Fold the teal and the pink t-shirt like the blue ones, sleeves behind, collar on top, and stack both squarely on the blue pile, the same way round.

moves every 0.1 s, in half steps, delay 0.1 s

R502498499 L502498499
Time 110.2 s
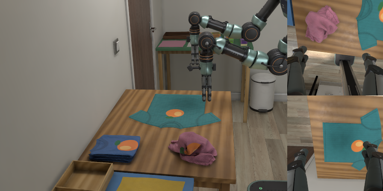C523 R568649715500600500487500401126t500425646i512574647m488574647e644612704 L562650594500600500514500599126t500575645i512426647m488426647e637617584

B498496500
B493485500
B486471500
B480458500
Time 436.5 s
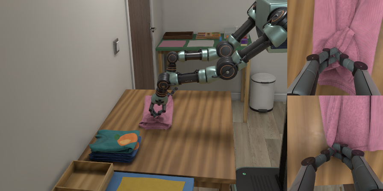C523 R530710733487598487401489511000t500490646i512502647m488504646e617644734 L505708660478593530597524496000t500508646i512498648m488496646e594635628

R508500500502502509500t500501497i500506498m500505499 L498504499t500500496i500495497m500495498
R504496501501502511500t500488499i500517499m500517500 L498502499t500514499i500482499m500483500
R502496501501500511500t500484500i500519500m500519501 L498500499t500518500i500481500m500481501
R500496500502500509500t500484501i500518501m500516501 L498502499t500517502i500482501m500484502
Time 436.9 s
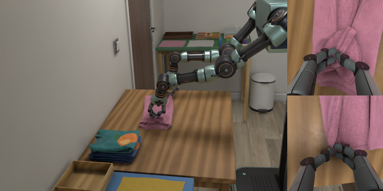C523 R530710733481597489402482512009t500486645i512511645m488513646e622648733 L504709660479593530597524496008t500513644i512489646m488487645e592633628

R502498499502502509500t500493501i500509501m500507501 L498502499t500510501i500491501m500493501
R502496499502502509500 L500502500t500506500i500497500
R500496500t500501500 L501500498t500505500
R496496501501500502500 L501498498t500504501
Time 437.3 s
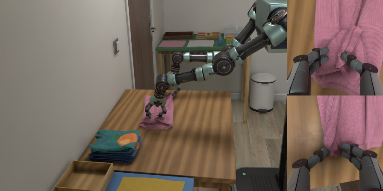C523 R530710733475596490404476513031t500475646i512524646m488523647e624650732 L502710660478593530597524496030t500524645i512477647m488477647e589629629

R493496502i500499500 L498498499
R496498501
R498498499 L502496499m500501500
Lt500496499i500503499m500504499
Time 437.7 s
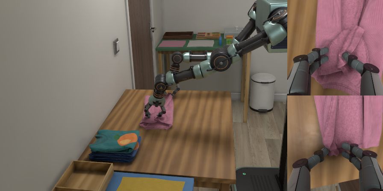C523 R529709733474596490404476513030t500476645i512523646m488523647e623649732 L501710660479593530597524496033t500527645i512477646m488477647e586624629

R498498499 L504494499t500492498i500506498m500507498
R494498500 L506490500t500490497i500507498m500507498
R487498502 L506482500t500500501i500498501m500497501
R482498503 L508478500t500504502
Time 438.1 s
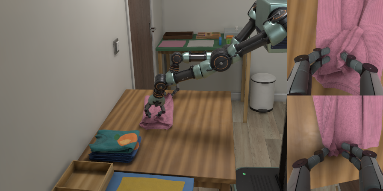C523 R527710733475596490404476513030t500476645i512523646m488523647e622648733 L501709660479593530597524495019t500519643i512482645m488483645e589628629

R480498502 L508474502t500505502
R480498502 L510474503
R479498502 L510472503
R479498502 L510474503i500499500
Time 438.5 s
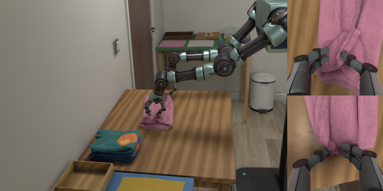C523 R523710734475596490404476513030t500476645i512523646m488523647e616643734 L502704660478593530597524496029t500524645i512478647m488477647e592633629

R480500502 L508476502
R482500503 L508478502
R487498502 L506480502
R491496502 L506484502
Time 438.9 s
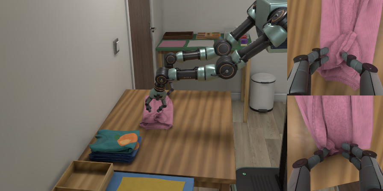C523 R518710734475596490404476513030t500476645i512523646m488523647e611638735 L503700661478593530597524496030t500524645i512477647m488477647e594635629

hold
hold
R502498499
hold
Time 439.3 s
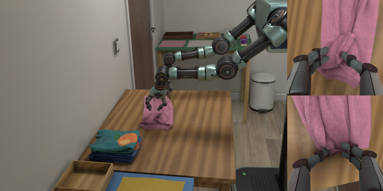C523 R517710734475596490404476513030t500476645i512523646m488523647e610637735 L503698661478593530597524496030t500524645i512477647m488477647e594636629

hold
hold
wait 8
R504498501 L505502506501500502500
L505506512
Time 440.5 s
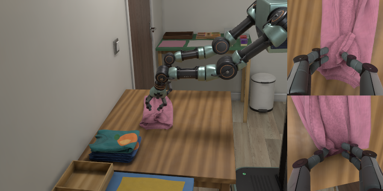C523 R517710734475596490404476513030t500476645i512523646m488523647e610637735 L503699661478593530597524496030t500524645i512477647m488477647e595636629

R504500501 L504514520503500503500
R504500501 L504516522503498503500
R504500501 L506526523505498504500
R504502501 L506530523
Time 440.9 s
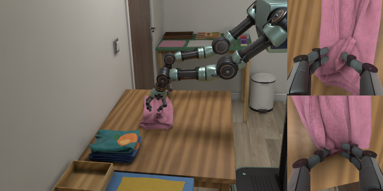C523 R517711734474596490404476513030t500476645i512523646m488523647e610637735 L504703666476592532596526497030t500524645i512477647m488477647e595636631

L507530519504500501500
R502502501 L504528514
L505526506
R502502501 L503516503
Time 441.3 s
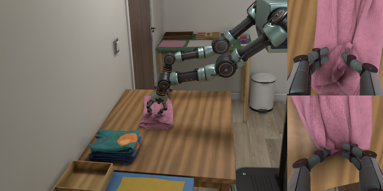C523 R517711734475596490404476513029t500477645i512523646m488523647e609636735 L504709669475591534596527498030t500524645i512477647m488477647e593633632

R506502500t500499501 L504508501
R513502500
R516502501t500498501
R519502499
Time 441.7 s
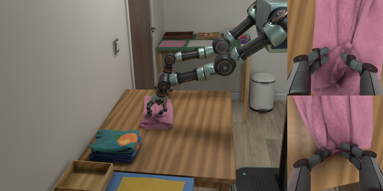C523 R518711734474596490404476513028t500478645i512523646m488523647e611638735 L504710669475591534596527498029t500523645i512477647m488477647e592632632

R521502498t500497501
R524502497t500496501 Lt500502501
R523502499
R523502499
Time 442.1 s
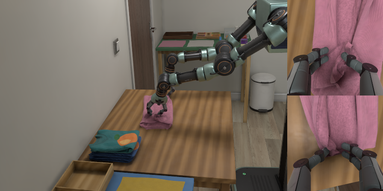C523 R522711734474596490404476513029t500477645i512523646m488523647e616643734 L504710669476591534596527497029t500523645i512477647m488477647e592632632

R525502499t500496501
R523502499 Lt500503502
R520502498t500495501
R515502498
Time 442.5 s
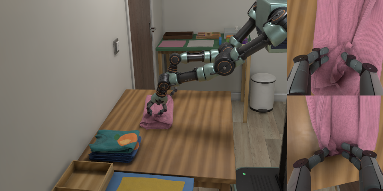C523 R526711734474596490404475513029t500477645i512523646m488523647e620647733 L504710669476591534596527497029t500523646i512477647m488477647e592631632

R511502499 Lt500503501
hold
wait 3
R504498499t500503500i500495500m500494500 L505498497t500495500i500505500m500506500
R504494499t500505500 L506490495
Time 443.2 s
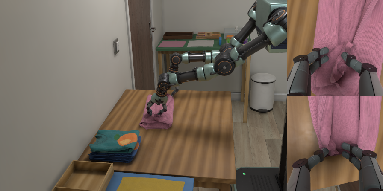C523 R527711734474596490404476513030t500476646i512523646m488523647e621647733 L504710669476591534596527497029t500523646i512477647m488477647e592632632

R502488499i500495500m500494500 L504480493t500494500i500505500
R502482501t500505500i500495500m500494500 L503474490499500502500t500495500i500505500m500505500
R502480499498504499500t500505500i500496500 L502474486496506505500t500499500i500501500m500501500
R502482499498506499500t500508497i500494498m500493497 L503480482493512508500t500491497i500507498m500508498
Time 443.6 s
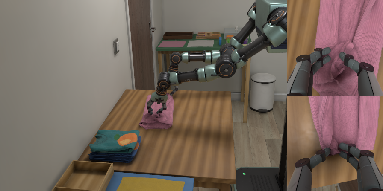C523 R527709734475596490404476513018t500482645i512517647m488516647e622648733 L504707668475591533596527497016t500517646i512483647m488484647e595636631

R502484499497508497500t500516494i500488496m500487495 L501486482490518512500t500498500i500503500m500502500
R502488499497510497500t500516493i500487495m500487495 L501494484488520511500t500495498i500504499m500504499
R501488498497512497500t500509497i500493498m500493498 L501494484488522513500t500502501i500500501m500499501
R503492497497512497500t500490504i500507503m500509503 L501494484488522513500
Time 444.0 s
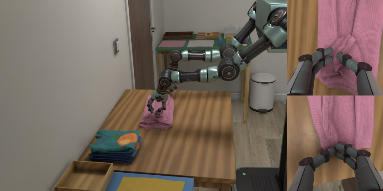C523 R527706734476596490404478520000t500496640i512506643m488505643e621647733 L504705664472591530593534483008t500513645i512487646m488487646e598639631

R504492495497512497500t500489505 L503496484488522513500
R504492495497510497500m500508503 L502496486488518511500m500499500
L502498492494510507500t500501500
hold
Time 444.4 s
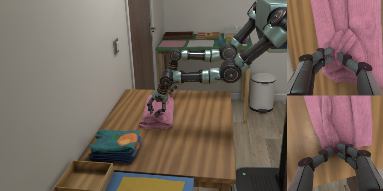C523 R527705733477597489406481528010t500486645i512513646m488513646e620647733 L503704661469591526586539467011t500514645i512486647m488486647e600641630

hold
hold
hold
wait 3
R502496499500504500500 L503502497
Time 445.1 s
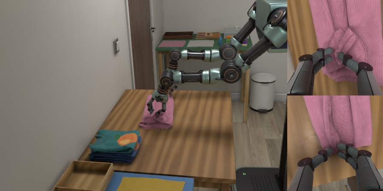C523 R527705733477597489406481528011t500485645i512513646m488514647e620647733 L503704661469591526586539467012t500515645i512486647m488486647e600641630

R502494499499506498500 L504506495499502502500
R503490497499510496500 L502512492
R503488497499512496500 L500516492498504501500
R504488495499514496500 L498516491497504503500
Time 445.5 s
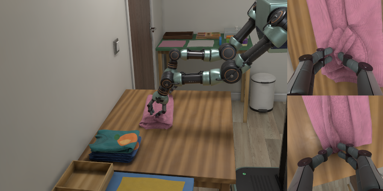C523 R528704733479597490407483534011t500485645i512513646m488514647e620646732 L503707660468591526585540465012t500515645i512486647m488486647e599641629

R503488497497512495500 L501516490
R503490497497510495500 L502514492499502502500
R502494499499508498500 L502508494499502502500
R502496499 L503504497
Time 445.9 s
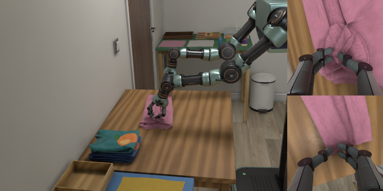C523 R528702732481598490410487541011t500485645i512513646m488514647e619645732 L503710659467591526583541463011t500514645i512486647m488486647e599641629

R502496499500502500500 Lt500502501
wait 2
Lt500503502
Lt500504502
R500498500
hold
Lt500505502
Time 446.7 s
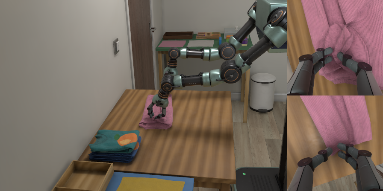C523 R528702732481598490410487542011t500485645i512513646m488514647e618645732 L503710659467591526583541463010t500513645i512486647m488486647e599641629

hold
hold
R501498498501504498500 L503496497t500505502
R501500496499508498500 L503490497
R502500494497510497500 L501482496t500505501
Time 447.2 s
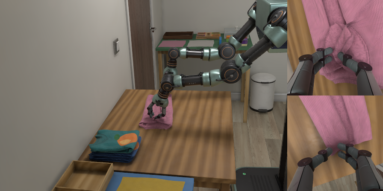C523 R527702732482598491411488544011t500485645i512513646m488514647e618645732 L503709658467591526583541463013t500516646i512486647m488486647e599641628

R504498495497512495500 L501474498
R504498495497516495500 L501474498497504503500
R506500495497516495500 L499478498494508507500t500499500
R506502495497514495500 L499488498491514510500t500497499
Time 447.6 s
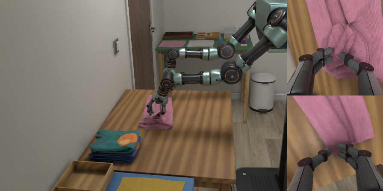C523 R528703731484598490416492553011t500485645i512513646m488514647e617644731 L502705658466591525582542460016t500519647i512486647m488486647e600642629

R504500495499510498500 L497492497488518513500t500496499
R504500495499508498500 L497498495487522515500
R504500495499508498500 L495496494487522517500
R504500495501508498500 L495498494487520517500
